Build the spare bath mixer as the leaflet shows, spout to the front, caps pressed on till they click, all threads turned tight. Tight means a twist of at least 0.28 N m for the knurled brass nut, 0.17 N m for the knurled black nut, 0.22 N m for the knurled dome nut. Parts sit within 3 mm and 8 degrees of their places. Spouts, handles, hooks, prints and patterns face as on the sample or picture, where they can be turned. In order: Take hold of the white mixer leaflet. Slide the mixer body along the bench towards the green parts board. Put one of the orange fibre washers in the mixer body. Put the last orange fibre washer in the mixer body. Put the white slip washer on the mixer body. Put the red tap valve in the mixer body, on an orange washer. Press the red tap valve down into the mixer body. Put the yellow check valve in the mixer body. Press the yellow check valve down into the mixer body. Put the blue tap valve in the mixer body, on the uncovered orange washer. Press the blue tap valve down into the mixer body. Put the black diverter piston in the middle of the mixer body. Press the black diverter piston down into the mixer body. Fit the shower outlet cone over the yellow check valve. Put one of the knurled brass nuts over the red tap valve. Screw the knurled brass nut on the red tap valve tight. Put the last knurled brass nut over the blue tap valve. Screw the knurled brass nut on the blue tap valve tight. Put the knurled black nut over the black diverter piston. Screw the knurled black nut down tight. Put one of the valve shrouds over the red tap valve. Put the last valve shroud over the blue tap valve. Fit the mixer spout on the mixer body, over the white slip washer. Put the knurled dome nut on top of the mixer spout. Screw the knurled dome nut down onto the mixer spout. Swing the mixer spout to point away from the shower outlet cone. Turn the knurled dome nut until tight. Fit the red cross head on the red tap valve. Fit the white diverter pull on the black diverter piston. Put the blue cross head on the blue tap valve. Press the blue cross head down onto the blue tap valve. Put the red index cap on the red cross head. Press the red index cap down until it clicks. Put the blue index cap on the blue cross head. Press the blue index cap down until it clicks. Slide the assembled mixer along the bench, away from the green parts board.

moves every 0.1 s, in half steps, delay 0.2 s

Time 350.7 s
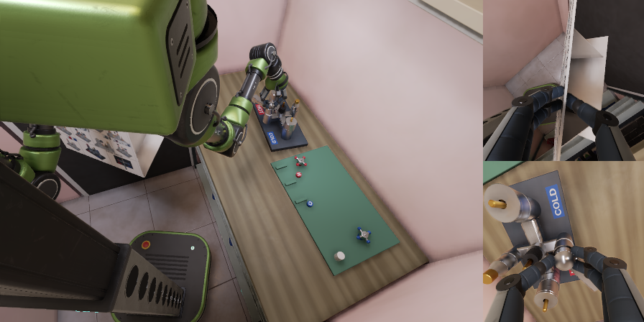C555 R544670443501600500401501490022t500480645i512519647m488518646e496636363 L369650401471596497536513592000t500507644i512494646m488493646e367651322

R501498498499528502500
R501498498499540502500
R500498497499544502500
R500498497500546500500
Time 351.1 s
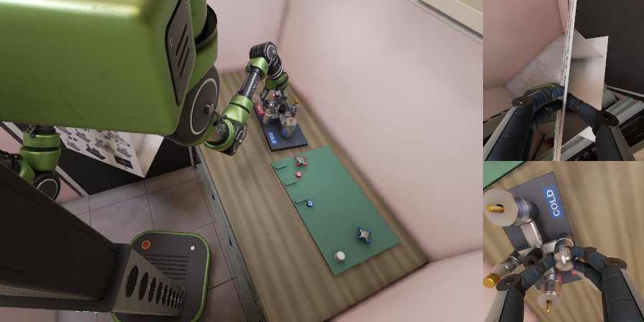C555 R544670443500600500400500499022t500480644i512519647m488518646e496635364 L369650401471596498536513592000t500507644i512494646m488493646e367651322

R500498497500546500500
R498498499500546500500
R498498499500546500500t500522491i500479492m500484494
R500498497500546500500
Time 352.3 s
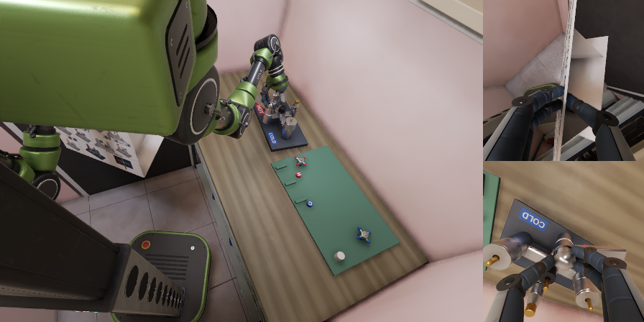C555 R544670443500600500422500563021t500480644i512519647m488518646e500627374 L369650401471596498536513592000t500507644i512494646m488493646e367651322

Rt500515494i500486495m500489496
Rt500501500i500499500m500499500
Rt500499500i500501500m500501500
Rt500498500i500503500m500503500
R500498497t500497500i500503500m500504500
Rt500495500i500506500m500506500
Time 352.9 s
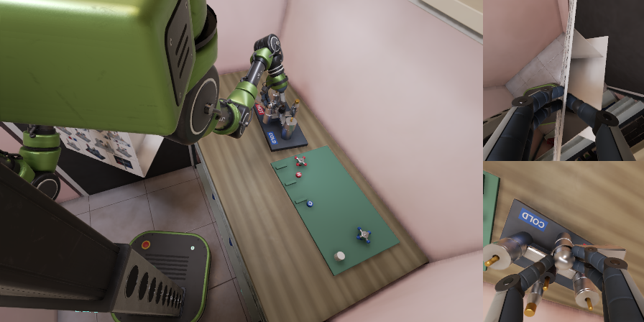C555 R544670443500600500422500563026t500477645i512521647m488520646e500627374 L369650401471596497536513592000t500507644i512494646m488493646e367651322

Rt500495500
Rt500497500
hold
hold
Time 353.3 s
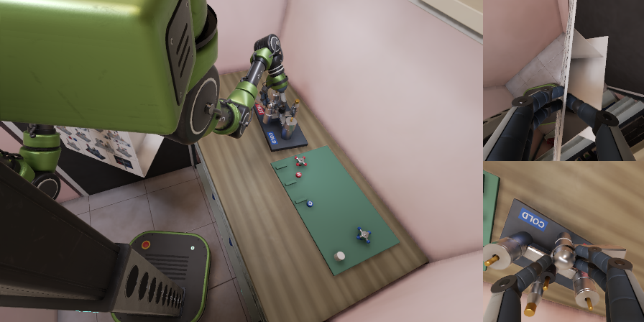C555 R544670443500600500422500563036t500473645i512526647m488525646e500627374 L369650401471596497536513592000t500507644i512494646m488493646e367651322

R498498499500482500500t500501500i500497499m500499500
R500498500500450500500t500505499i500494498m500496499
R500498500500420500500t500501500i500497499m500499500
R498498499500404500500t500506499i500495499m500496499
R498498499501398498500t500498501i500502501m500502501
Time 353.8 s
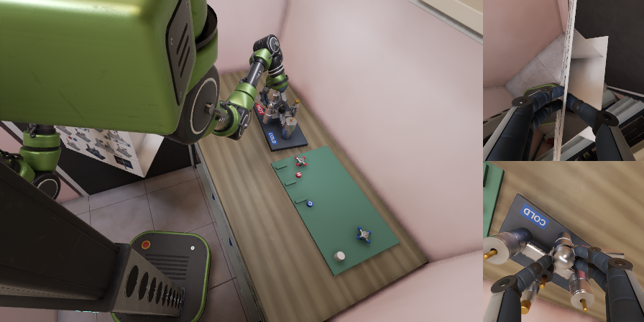C555 R544670443500600500414500550032t500475645i512523646m488524646e499628373 L369650401471596497536513592000t500507644i512494646m488493646e367651322

R498498499501398498500t500498501i500503501
R500498497501398498500
R500498497502398501500
R500498497502396501500
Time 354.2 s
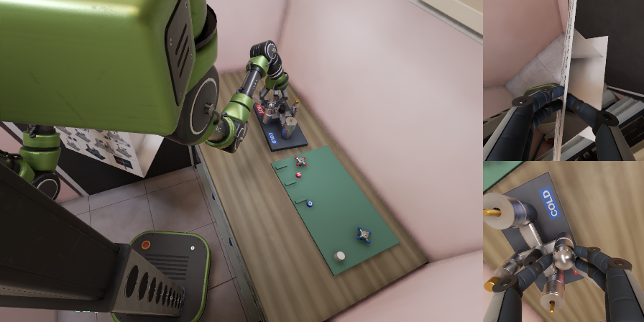C555 R544670444500600500400500495034t500474645i512524646m488525647e496634365 L369650401471596497536513592000t500507644i512494646m488493646e367651322

R498498499502396501500
R501498498501414498500t500505500i500495500m500495500
R501498498501446498500
Rt500505500i500495500m500495500
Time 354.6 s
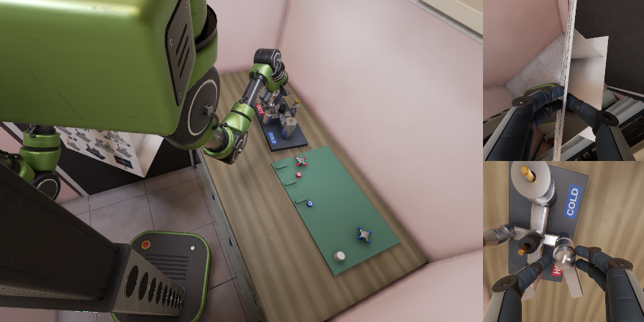C555 R544670444500600500424499435033t500475645i512524647m488525647e496639357 L369650401471596497536513592000t500507644i512494646m488493646e367651322

Rt500505500i500499500m500495500
Rt500505500i500500499m500499500
Rt500505498i500495498m500495498
Rt500516493i500485495m500486495
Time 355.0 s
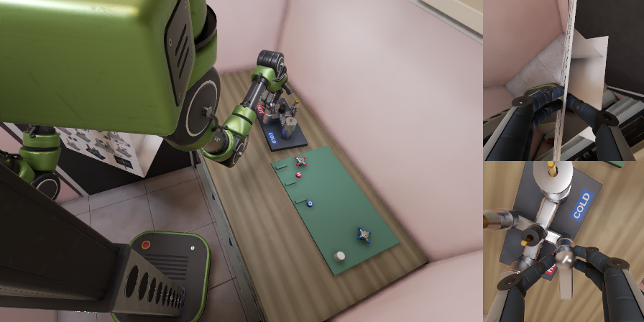C555 R544670444500600500431500428025t500480646i512523647m488521647e496639356 L369650401471596497536513592000t500507644i512494646m488493646e367651322

Rt500526486i500476491m500477490
Rt500528485i500474490m500474489
hold
Rt500522489i500479492m500479492
Rt500519491i500482494m500482493
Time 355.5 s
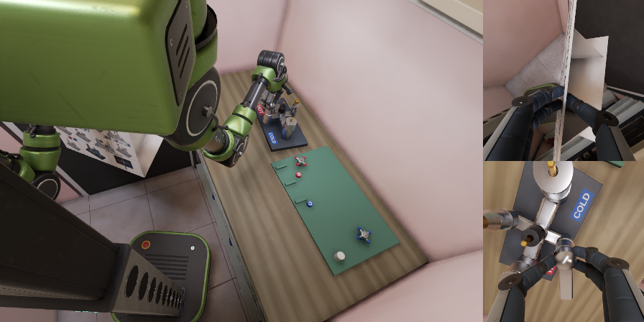C555 R544670444500600500431500428021t500482644i512521646m488520646e496639356 L369650401471596497536513592000t500507644i512494646m488493646e367651322

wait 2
R498496496503516500500
R498496496504530498500
R498496496502542497500
R498496496501546498500
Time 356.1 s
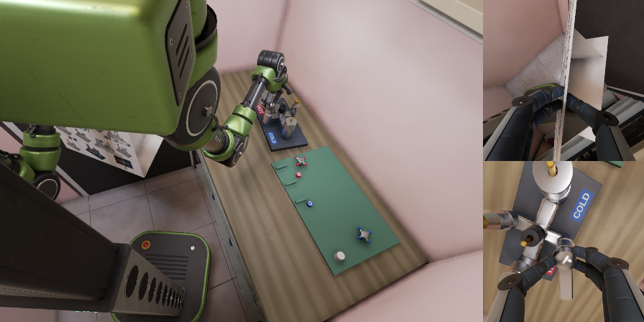C555 R544670444500600500428500431021t500482644i512520646m488520646e496639356 L369650401471596497536513592000t500507644i512494646m488493646e367651322

R498496496500548500500t500523489i500481493m500480492
R498496496500548500500t500520491i500483494m500483494
R497496498501546498500
R498496499501546498500
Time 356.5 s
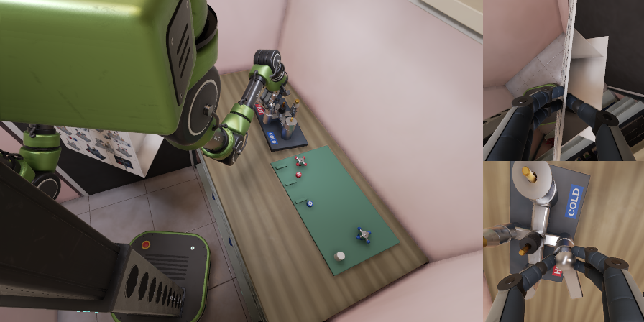C555 R544670443500600500414500449021t500481644i512520646m488519646e496639358 L369650401471596497536513592000t500507644i512494646m488493646e367651322

R498496499501546498500t500523489i500481493m500481493
R498496499500548500500t500526488i500478492m500479492
R498496499498548499500t500528485i500476490m500476490
R498496499498546499500
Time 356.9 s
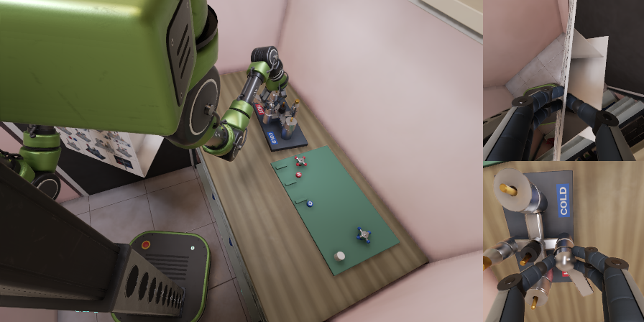C555 R544670443500600500403500476021t500481644i512520646m488519646e496637362 L369650401471596498536513592000t500507644i512494646m488493646e367651322

R498496499501538498500
R498496499501528498500
R498496499501520498500
R498496499501516498500
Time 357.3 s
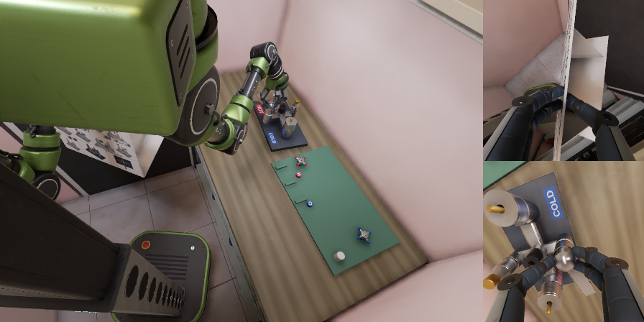C555 R544670443500600499400500498021t500482644i512520646m488519646e496635365 L369650401471596497536513592000t500507644i512494646m488493646e367651322

R498496499501516498500
R498496499501516498500
R498496499501516498500
R497496500501516498500
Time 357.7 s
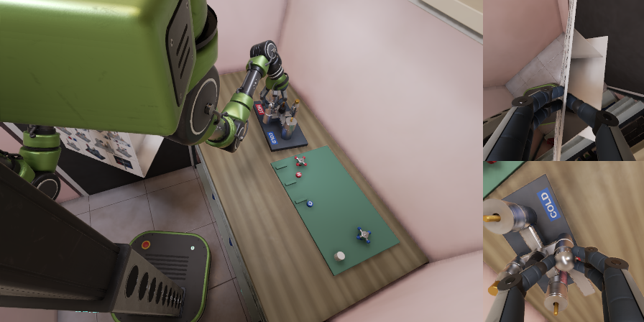C555 R544670443500600500400500509021t500482644i512520646m488519646e496634366 L369650401471596497536513592000t500507644i512494646m488493646e367651322

R497496500501516498500
R497496500501516498500
R498496499501516498500
R497496500501518498500
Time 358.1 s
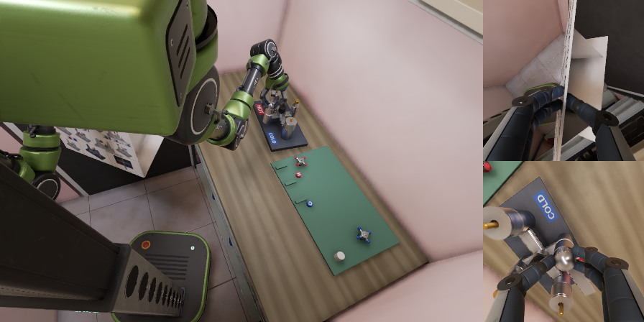C555 R544670443500600499402500518021t500481644i512520646m488519646e497633367 L369650401471596497536513592000t500507644i512494646m488493646e367651322

R497496500501526498500
R497496500501534498500
R498496499500534497500
R498496499500526497500
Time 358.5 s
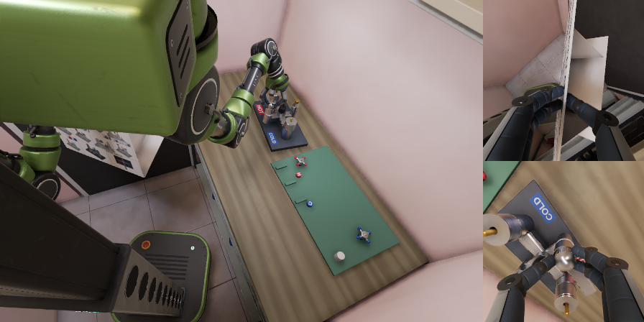C555 R544670443500600500405500531021t500482644i512520646m488519646e497631369 L369650401471596497536513592000t500507644i512494646m488493646e367651322

R498496499500520497500
R498496499501516498500
R498496499500516500500
R498496499500518500500
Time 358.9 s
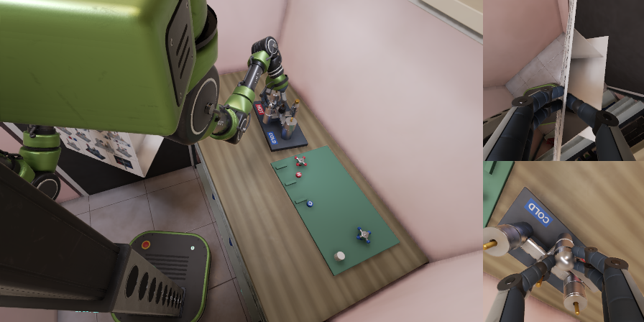C555 R544670443501600499410501544021t500481644i512520646m488519646e498630371 L369650401471596497536513592000t500507644i512494646m488493646e367651322

R497496500500526500500
R497496500501532498500
R497494500501528498500
hold
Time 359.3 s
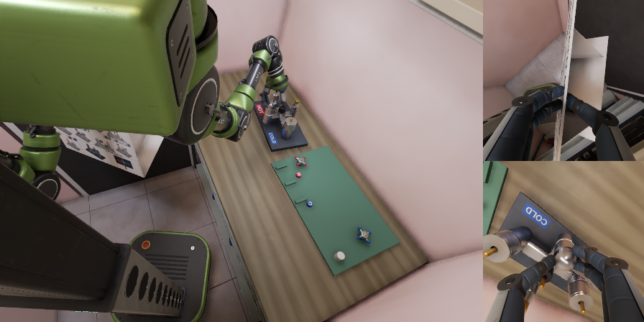C555 R544670443500600500415500553021t500481644i512520646m488519646e499628373 L369650401471596497536513592000t500507644i512494646m488493646e367651322

hold
hold
hold
R498496499t500515494i500487496m500488496
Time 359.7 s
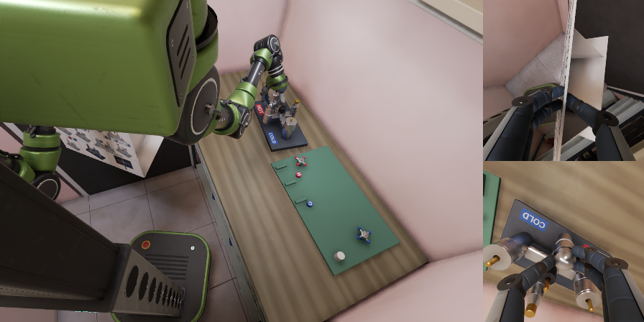C555 R544670443500600500422500563021t500481644i512520646m488519646e499627374 L369650401471596497536513592000t500507644i512494646m488493646e367651322

R498496499498500499500t500499500i500499500m500499500
Rt500499500i500502500m500501500
R498498496t500498500i500503500m500503500
R498498496t500498500i500504500m500504500
Rt500496500i500505500m500505500
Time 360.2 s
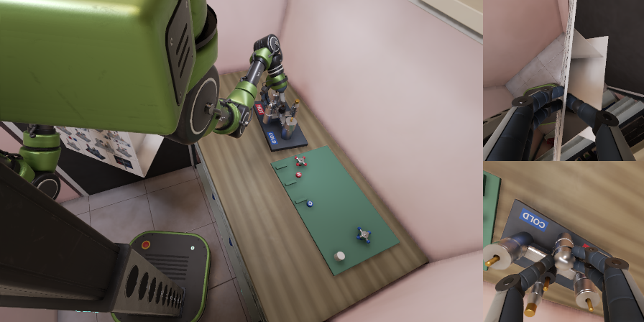C555 R544670443501600499422501563025t500478645i512521646m488520646e499627374 L369650401471596497536513592000t500507644i512494646m488493646e367651322

Rt500495500m500505500
hold
hold
R500498497500494500500i500499500m500500501
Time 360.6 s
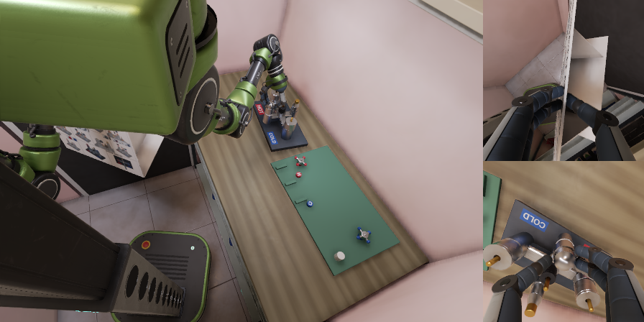C555 R544670443501600499422501563035t500474645i512526646m488525646e499627374 L369650401471596497536513592000t500507644i512494646m488493646e367651322

R500498500500470500500t500504500i500497500m500497500
R500496500502444501500t500501500i500499500m500499500
R500496500502422501500t500504499i500496499m500496499
R498496499503412500500t500499500i500501500m500501500
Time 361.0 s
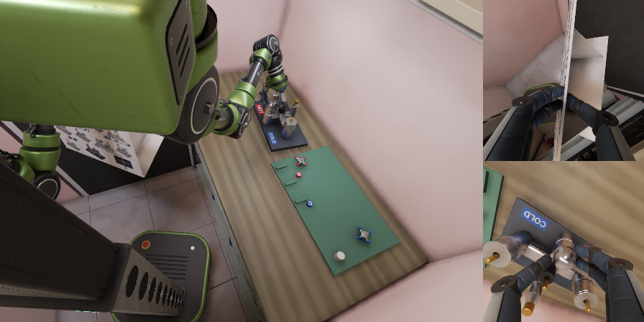C555 R544670443501600499417501556034t500474645i512525646m488525647e499627374 L369650401471596497536513592000t500507644i512494646m488493646e367651322

R498498499501408498500t500498501m500501500
R498498499501414498500t500502501i500497500m500497500
R500498497500438500500i500496500
Rt500505500m500496500
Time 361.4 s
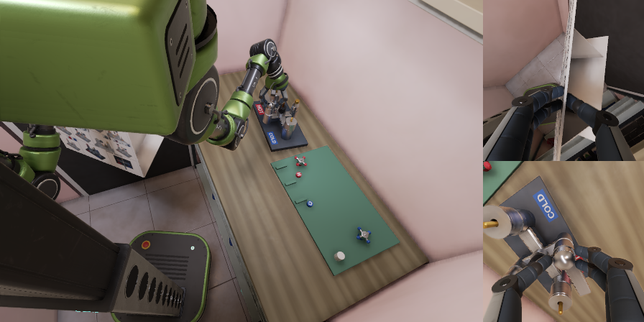C555 R544670443501600500401501510034t500474645i512525646m488525646e497633367 L369650401471596497536513592000t500507644i512494646m488493646e367651322

Rt500505500i500496500m500496500
Rt500505500i500496500m500496500
Rt500505498i500497499m500497499
Rt500516493i500488496m500488496
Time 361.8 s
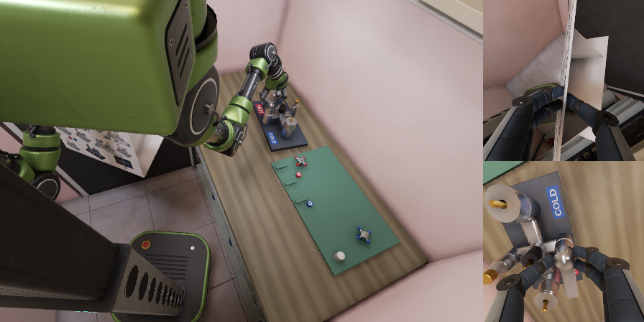C555 R544670443501600500401501489025t500479646i512521647m488521647e496636363 L369650401471596497536513592000t500507644i512494646m488493646e367651322

Rt500526487i500479492m500479492
Rt500529485i500477490m500477490
Ri500476490m500477490
R498496499501500498500
hold
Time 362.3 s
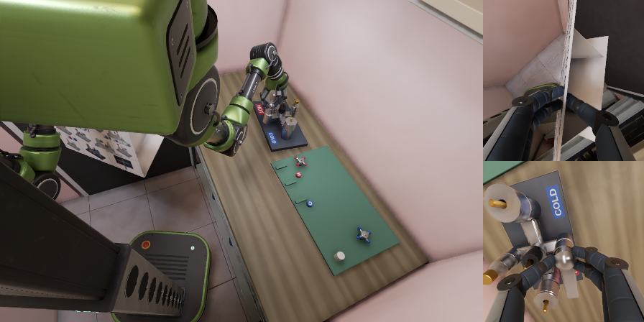C555 R544670443500600500401500490021t500481644i512520646m488519646e496636363 L369650401471596497536513592000t500507644i512494646m488493646e367651322

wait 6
R498496499500514500500
R498496499502530501500
R498496499500542500500
R498496499501546498500
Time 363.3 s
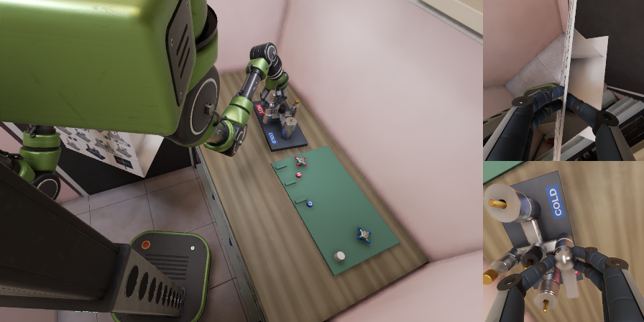C555 R544670443500600500400500493021t500481644i512520646m488519646e496635364 L369650401471596497536513592000t500507644i512494646m488493646e367651322

R498496499501546498500
R497496500501546498500
R497496500501546498500
R497496500501546498500
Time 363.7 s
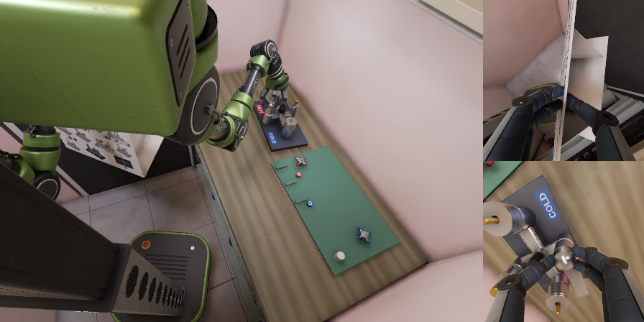C555 R544670443500600500401500515021t500481644i512520646m488519646e497633367 L369650401471596498536513592000t500507644i512494646m488493646e367651322

R497496500501548498500
R499496502501548498500
R499496502500548500500
R500494500498544499500
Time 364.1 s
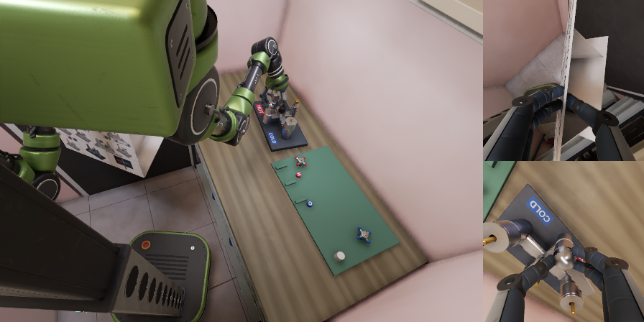C555 R544670443500600500408500539021t500481644i512520646m488519646e498630370 L369650401471596498536513592000t500507644i512494646m488493646e367651322

R498494499500532497500
hold
R498494499501508498500
hold
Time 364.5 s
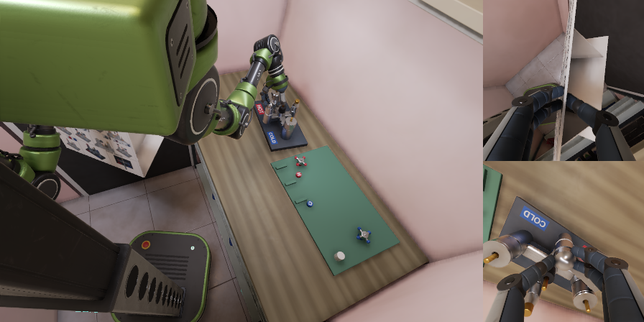C555 R544670443500600500421500562021t500481644i512520646m488519646e499627374 L369650401471596497536513592000t500507644i512494646m488493646e367651322

hold
hold
Rt500515495i500487496m500488496
Rt500499500i500499500m500499500
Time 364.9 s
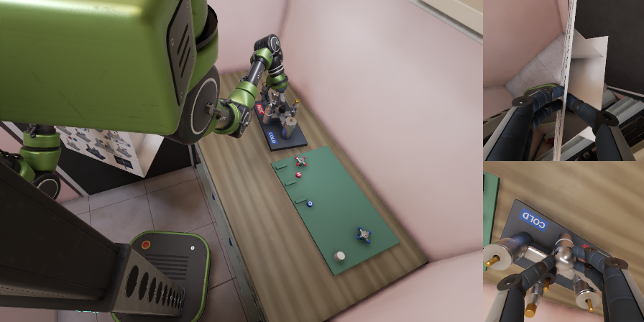C555 R544670443500600500422500563021t500481644i512520646m488519646e500627374 L369650401471596497536513592000t500507644i512494646m488493646e367651322

Rt500499500i500502500m500501500
Rt500498500i500503500m500502500
Rt500497500i500504500m500503500
Rt500495500i500505500m500505500
Rt500495500
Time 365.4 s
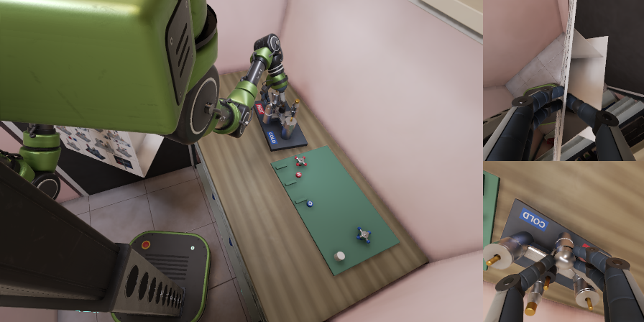C555 R544669443500600500423500563027t500478645i512522646m488522646e500626374 L369650401471596497536513592000t500507644i512494646m488493646e367651322

hold
Rt500498500m500502500
hold
R500498497500482500500t500501500i500498500m500498500
R500498497500450500500t500506499i500495499m500495499
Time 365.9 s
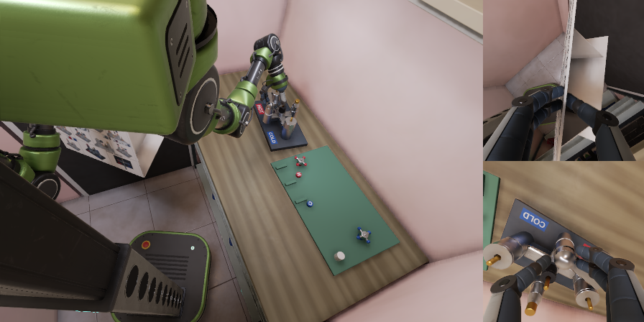C555 R544669443500600500423500563037t500473645i512527646m488527646e500626374 L369650401471596497536513592000t500507644i512494646m488493646e367651322

R500498497502420501500t500502500i500498500m500498500
R498498496502404501500t500499500i500501500m500501500
R500498497503398500500t500497501
R498498499501398498500
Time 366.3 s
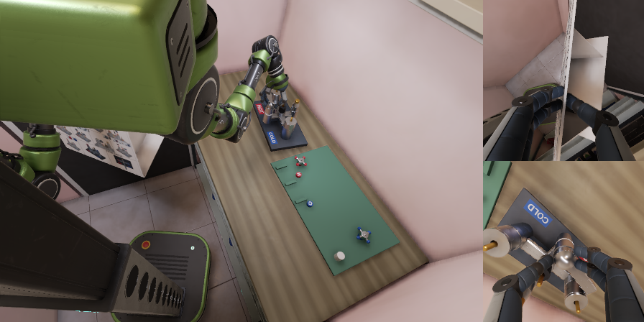C555 R544669444500600500408500539031t500476645i512524646m488524646e498629372 L369650401471596497536513592000t500507644i512494646m488493646e367651322

R498498499501396498500
R498498499501396498500
R500498497500396500500
R500498497500398500500
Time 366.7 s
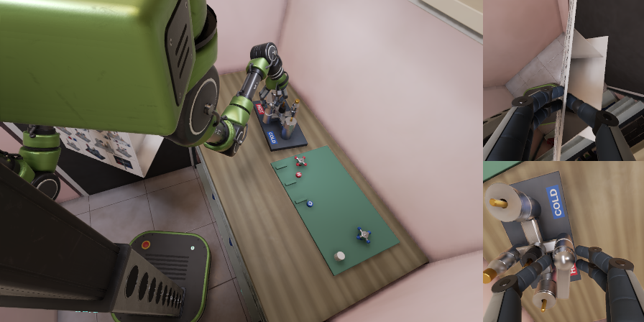C555 R544669444500600500402500481035t500473645i512526646m488525646e496636363 L369650401471596497536513592000t500507644i512494646m488493646e367651322

R501498498503416500500t500505500i500496500m500496500
R501498498503446500500
Rt500505500i500496500m500496500
Rt500505500i500496500m500496500
